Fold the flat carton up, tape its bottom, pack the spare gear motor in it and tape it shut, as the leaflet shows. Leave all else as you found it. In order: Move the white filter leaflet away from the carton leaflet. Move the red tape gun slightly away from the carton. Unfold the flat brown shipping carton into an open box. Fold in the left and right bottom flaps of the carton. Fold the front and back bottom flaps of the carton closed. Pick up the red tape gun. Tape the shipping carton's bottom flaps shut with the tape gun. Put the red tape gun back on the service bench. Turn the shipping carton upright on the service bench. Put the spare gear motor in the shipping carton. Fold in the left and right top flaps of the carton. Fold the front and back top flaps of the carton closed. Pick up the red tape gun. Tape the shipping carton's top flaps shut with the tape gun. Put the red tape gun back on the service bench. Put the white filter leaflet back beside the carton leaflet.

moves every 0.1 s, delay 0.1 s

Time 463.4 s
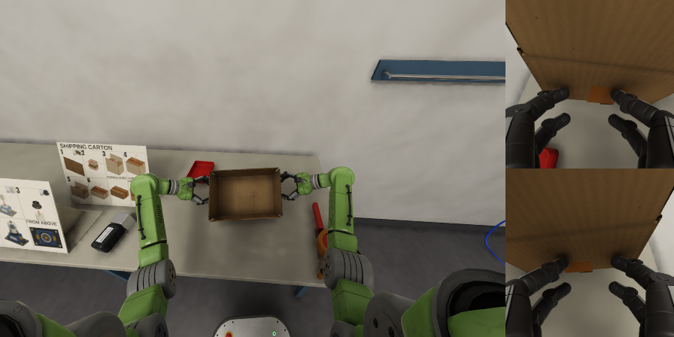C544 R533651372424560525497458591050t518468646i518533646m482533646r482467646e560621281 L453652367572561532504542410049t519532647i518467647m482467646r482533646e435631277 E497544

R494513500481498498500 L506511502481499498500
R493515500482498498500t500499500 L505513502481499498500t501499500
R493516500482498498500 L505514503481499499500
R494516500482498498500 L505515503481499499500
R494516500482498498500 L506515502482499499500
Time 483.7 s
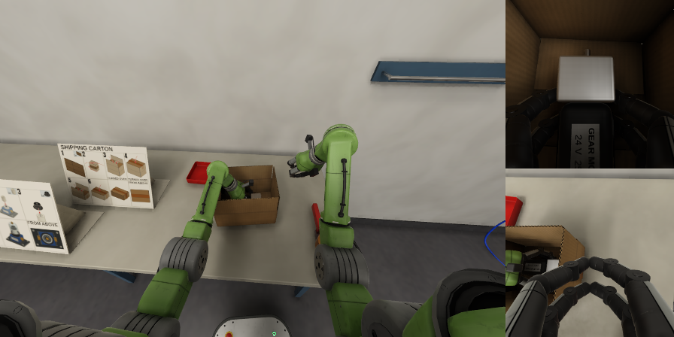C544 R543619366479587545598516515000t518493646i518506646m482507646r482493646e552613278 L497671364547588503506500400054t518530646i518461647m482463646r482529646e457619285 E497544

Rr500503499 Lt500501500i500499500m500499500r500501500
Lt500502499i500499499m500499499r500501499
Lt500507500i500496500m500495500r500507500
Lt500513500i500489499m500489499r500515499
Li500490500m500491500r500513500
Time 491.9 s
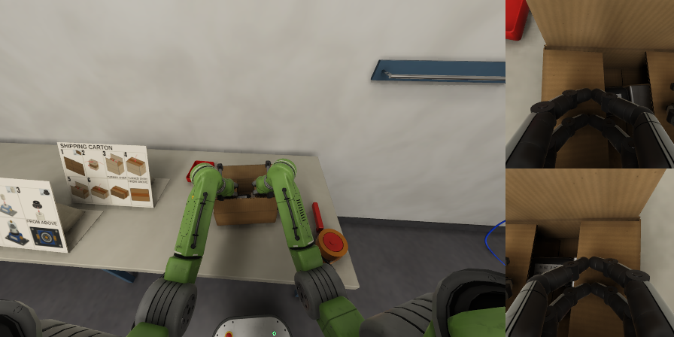C544 R510649366479587545598516515000t518493646i518506646m482507646r482494645e542626271 L476649363515587547599484498000t518508646i518495646m482493646r482506645e455620262 E497544

R500506499
R500503499 Lr500497499
hold
hold
R502495500 L499496498
R504486502 L499489497m500503499
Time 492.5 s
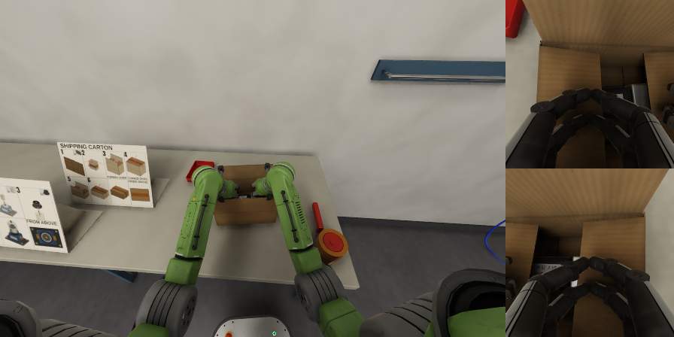C544 R509651366479587545598516515000t518493646i518506646m482506645r482493645e542627270 L476651363515587547599484498000t518508646i518495646m482493645r482506645e455621261 E497544

R506474506500500501500i500496498 L501479496500500501500
R507465509499500503500 L506471495499499502500
R504463513496498506500 L516468496497498504500
R499467516494496509500 L525469497495497507500e516484523
R495471519492495512500 L532474498494496509500
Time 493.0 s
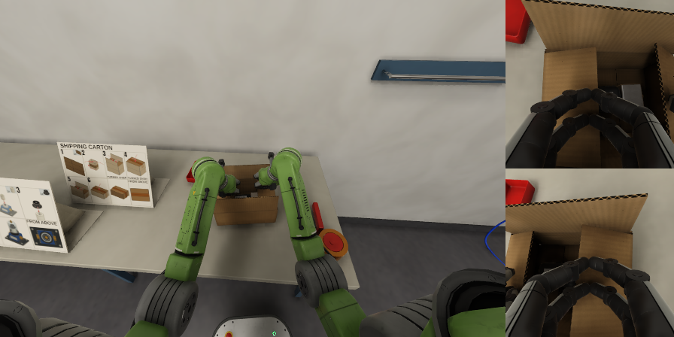C544 R511638369475587542597521515000t518493646i518506646m482506646r482493645e542620277 L479640361512588546599487499000t518508646i518495646m482493646r482506645e457616264 E497544

R492475520491495513500 L534478499494496508500
R491475520491494514500 L527484499495497506500
R490476520491494514500 L517489498497498504500
R490478523492495513500 L508494498498499502500
R488483527494496510500
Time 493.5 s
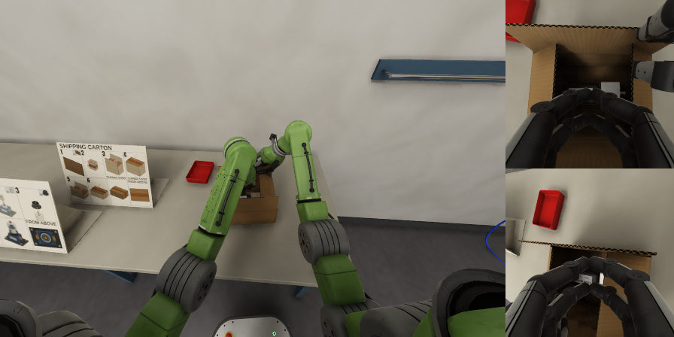C544 R506625379452584525587545519000t518493646i518506646m482506646r482493645e544604293 L492630360499593538600499506000t518508646i518495646m482493646r482506645e466607272 E497544

R488490533497498506500 L500499499500500500500
R489496536m500497499
R491499530501500501500i500497499e496486526 Le500499501
R494499519
R497500508
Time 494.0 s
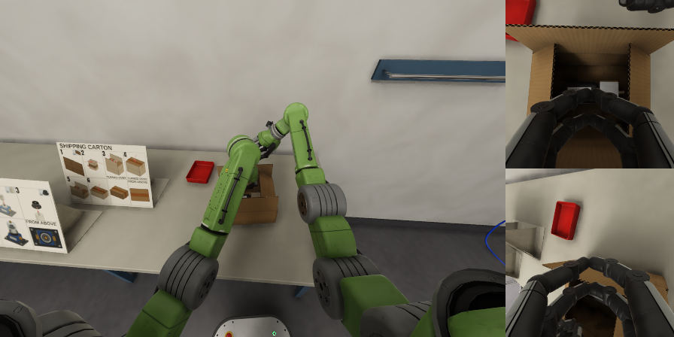C544 R501620395443580517582554520000t518493646i518506646m482506646r482493645e544591310 L493630360498593537600500506000t518508646i518495646m482493646r482506645e467605273 E497544

hold
R500500498501501500500r500503499
hold
Lt500498499i500502499m500502499r500498499
Lt500512504i500486505m500486505r500514505
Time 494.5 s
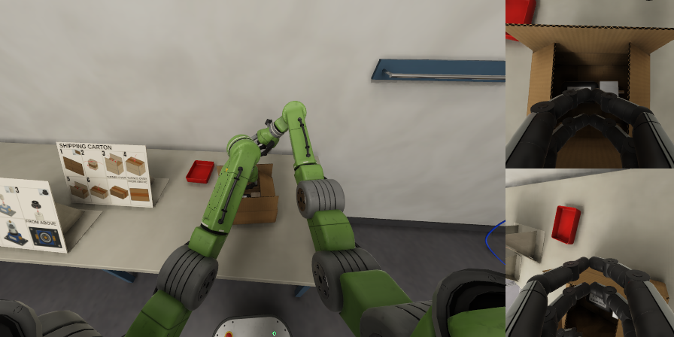C544 R501620398442580518582554519000t518493646i518506646m482506646r482493645e543590312 L493629360498593537600500506000t518508646i518495646m482493646r482506645e467605273 E497544

Lt500541507i500456507m500457507r500539507
R499499499 Lt500557503i500436502m500434501r500563503
L499499498t500547498i500450498m500448497r500555497
Rr500504499 Lt500528494i500468493m500469493r500534493
Rm500496499 Lt500514495m500490496
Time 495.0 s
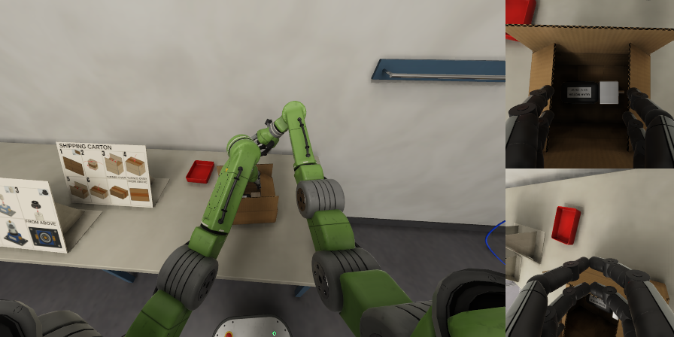C544 R500620398443580518582554519000t518493646i518506646m482506646r482493645e543590312 L493630360498593537600500506108t518562651i518438652m482434651r482563652e467605273 E497544

Li500494497
Lr500501499
R500500498 L500500499m500500499
R500502498i500496498 L500503498t500499500
R500505498 L500508497498500500500t500498500r500500499
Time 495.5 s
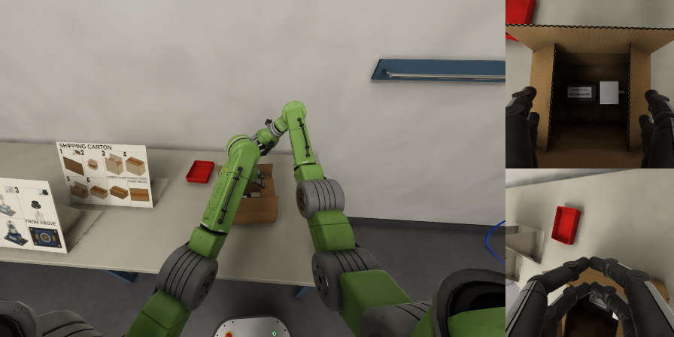C544 R501620398443580518582554519000t518493646i518506646m482506646r482493646e543590312 L493630360498593537600500506126t518576646i518426647m482425647r482575647e467605273 E497544

R500509498 L500516496497500500500r500499500
R500514498 L499521496496500500500i500501500m500501500
R500518498 L499525496495500500500m500501500
R499519497 L500526496495500499500
R499518497 L500526496495500499500r500499500
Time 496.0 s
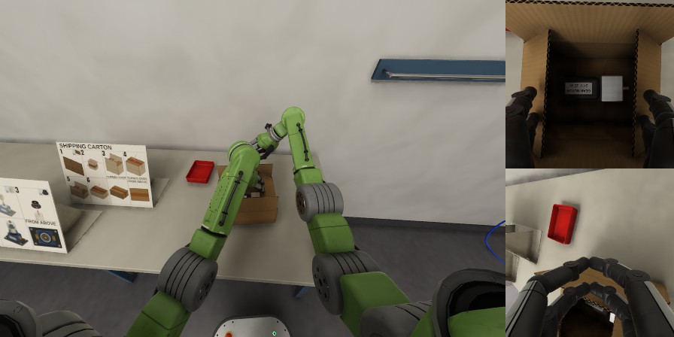C544 R501626398443580518582554519000t518493646i518506646m482506646r482493646e543593311 L493638359498595532600500506126t518574646i518426647m482426647r482575647e466607272 E497544

R499516497 L499525495495500500500
R500512497 L499524496496500500500
R500507497 L499523496496500500500r500499500
R500502494 L499519496497500500500
R500499489 L500513497498500500500
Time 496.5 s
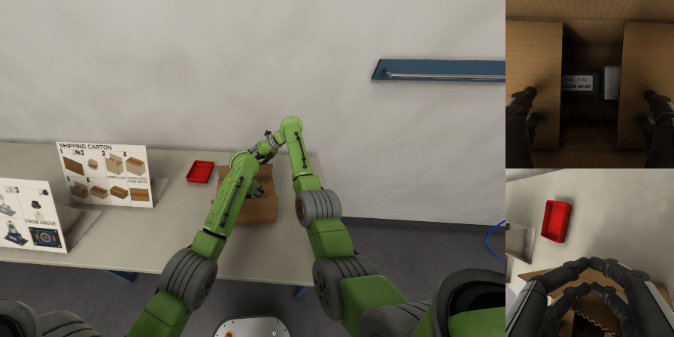C544 R501633397443580518582554519000t518493646i518506646m482506646r482493646e543598309 L493650357498597524600500506126t518574646i518426647m482426646r482575646e466610273 E497544

R501498481 L499509497
R501499475 L499505497m500502501r500498501
R501501472i500497499
R501503471r500503499 Lm500503501
R501508472m500496498
